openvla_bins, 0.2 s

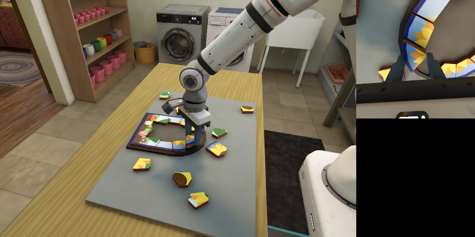R 49 62 727, 1 80 60, -52 -51 69, 41. Camera 539, -1 -80 -60

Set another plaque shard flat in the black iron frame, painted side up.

128 129 129 128 126 127 86
